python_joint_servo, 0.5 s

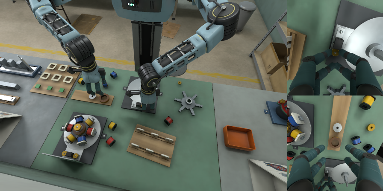R joints 93 33 -100 90 93 -81 -133, 508 -124 115, 0 0 -100, -98 -17 0, 48, tips 19 -32 131, 19 32 131, -19 32 131, -19 -32 131. L joints 93 24 -114 81 96 -67 70, 518 106 40, 0 0 -100, -97 -25 0, 13, tips 19 15 130, 19 -14 131, -19 -5 128, -19 5 128. Torso joints 686. Base. Camera 839 146 647, -52 -10 -85, -19 98 0
right.servo_j([1.618, 0.571, -1.744, 1.565, 1.615, -1.420, -2.329])
right.gripper.move(0.048)
right.move_thumb(0.019, -0.032, 0.131)
right.move_index(0.019, 0.032, 0.131)
right.move_middle(-0.019, 0.032, 0.131)
right.move_ring(-0.019, -0.032, 0.131)
left.servo_j([1.617, 0.417, -1.993, 1.419, 1.677, -1.174, 1.229])
left.gripper.move(0.013)
left.move_thumb(0.019, 0.015, 0.130)
left.move_index(0.019, -0.014, 0.131)
left.move_middle(-0.019, -0.005, 0.128)
left.move_ring(-0.019, 0.005, 0.128)
torso.move(0.686)
base.move(0.000, 0.000, 0.000)

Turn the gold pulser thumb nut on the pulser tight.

right.gripper.move(0.049)
right.move_index(0.019, 0.033, 0.131)
left.servo_j([1.615, 0.413, -1.990, 1.407, 1.684, -1.178, 1.147])
left.gripper.move(0.000)
left.move_thumb(0.019, -0.006, 0.119)
left.move_index(0.019, 0.020, 0.110)
left.move_middle(-0.019, 0.018, 0.112)
left.move_ring(-0.019, -0.019, 0.112)
